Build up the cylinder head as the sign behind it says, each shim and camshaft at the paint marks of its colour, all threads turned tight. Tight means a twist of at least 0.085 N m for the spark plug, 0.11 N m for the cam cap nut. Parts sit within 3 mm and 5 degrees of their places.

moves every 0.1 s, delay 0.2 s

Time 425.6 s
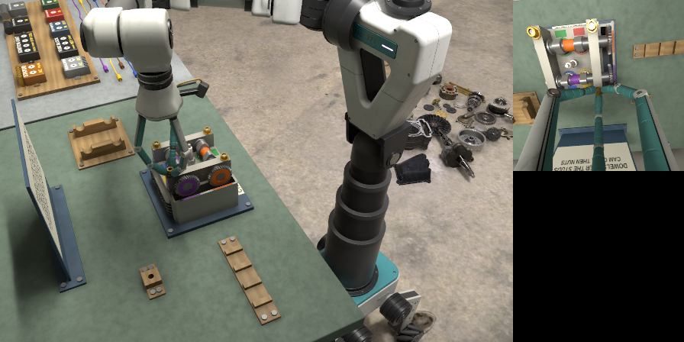C542 R457660426500600500482500402009t500489699i510506699m491506699e443601513

R502499500500564500500i475486488m524485487
R502499499500570500500i474487488m523484488e500496503
R502499499500571500500
R502499499500572500500i474488488
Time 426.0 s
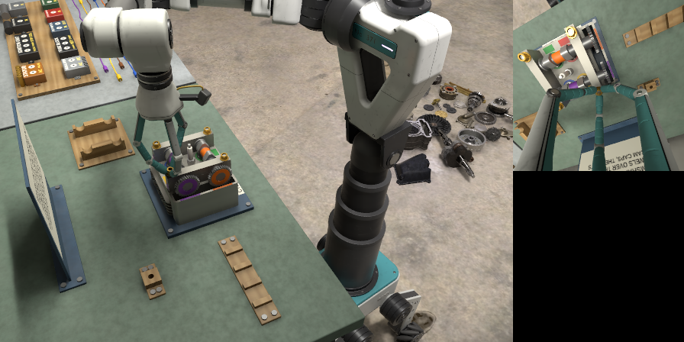C542 R457660426500600500443500418008t500490698i511505699m493507699e443601513

R502499499500572500500
R501499499500572500500
R501499499500572500500e501494502
R501499499500572500500
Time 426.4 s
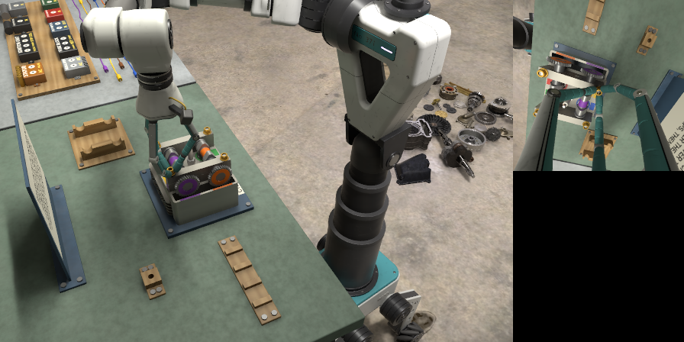C542 R457660426500600500403500476008t500490698i510505699m492506699e443599513

R501499499500572501500
R501499500500573501500i474489488m523483488
R501499500500573500500
R501499500500572500500
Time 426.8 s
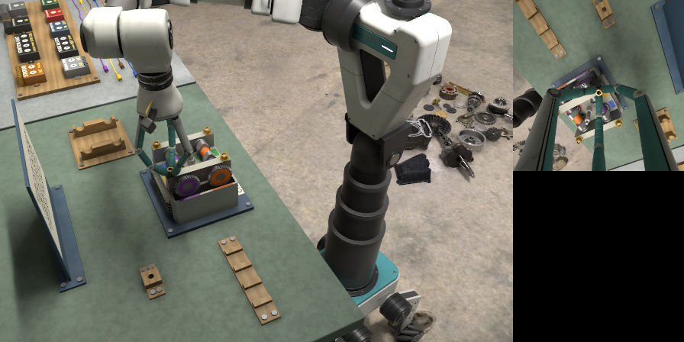C542 R457660426500600500424500565008t500490698i510505699m492506699e443597513

R501499500500572500500e501494502
R501499500500572500500
R501499500500572501500
R501499500500572501500
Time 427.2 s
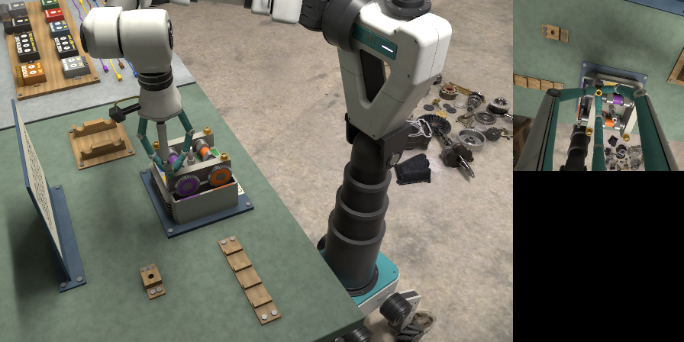C542 R457660426500600500488500599008t500490698i510506699m492505699e444596513

R501499500500572500500
R501499500500572500500e500494503
R501499500500572500500
R501499500500573500500
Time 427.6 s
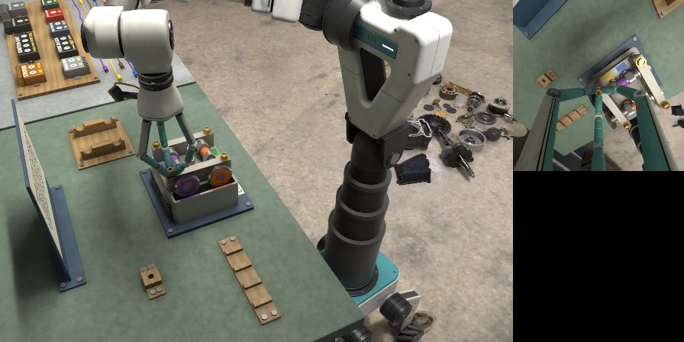C542 R457660426500600500574500568008t500490698i509506699m491505699e444594513

R501498500500573500500
R502499501500572500500
R502499500500572500500e501494503
R502499500500572500500
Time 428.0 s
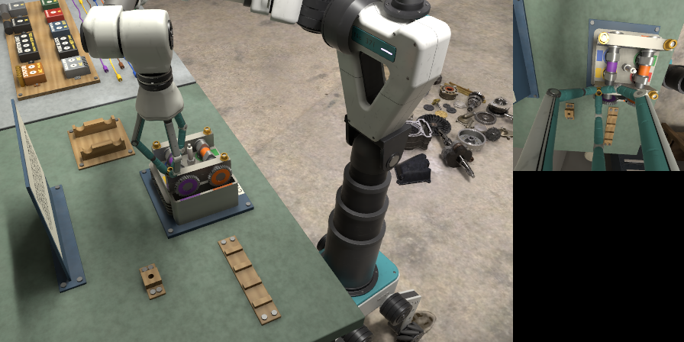C542 R457660426500600500599500490008t500490698i509506699m491505699e444592514

R502499500500572500500i476487488m525485487
R502499500500568500500
R502499500500549500500
hold
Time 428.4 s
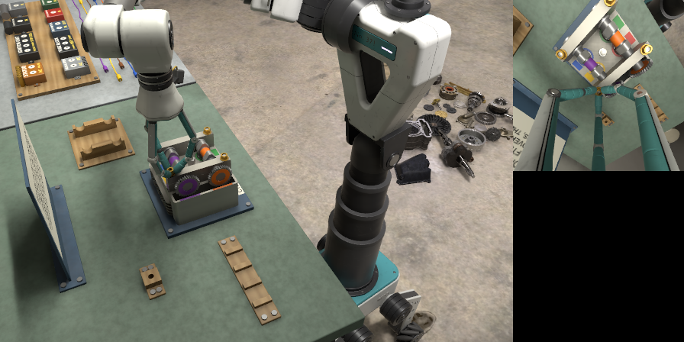C542 R457660426500600500558500419008t500490698i509506698m491505699e445590514

R502498500500510500500
hold
hold
hold
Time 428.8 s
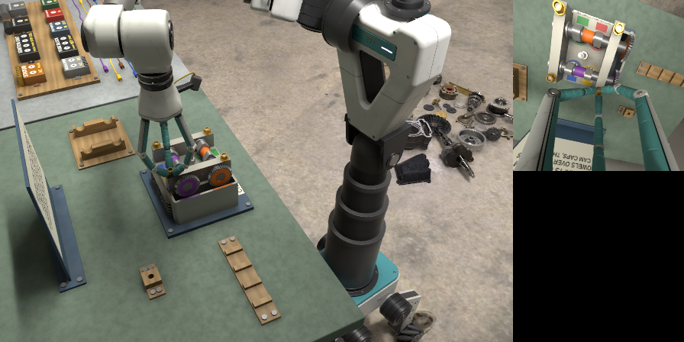C542 R457660426500600500520500402008t500490698i509506698m491506699e445589514

R502498500500497500500t500509497i487493495m513492494
R502498500500490500500t500501500i500500501m500500501
R502498500500470500500t500499500i501500500m499500500e500500503
R502498500500449500500t500498500i501501500m499501500
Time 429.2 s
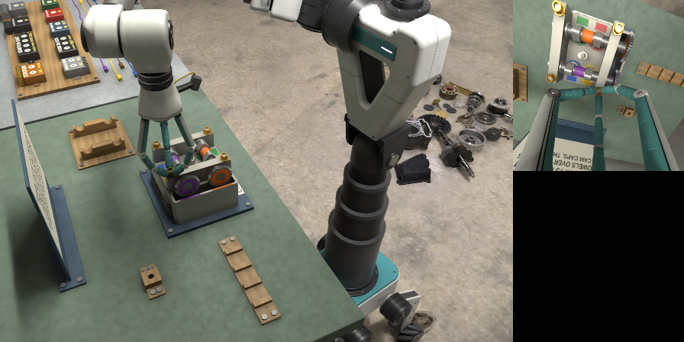C542 R457660426500600500521500402009t500490698i510506699m491506699e445589514

R501499499500433500500t500498499i502500499m499501499
R501499499500427500500t500498499i502501499m499502499
R501499499500424500500t500498499i502501499
R502499500500424501500t500499500e499506502
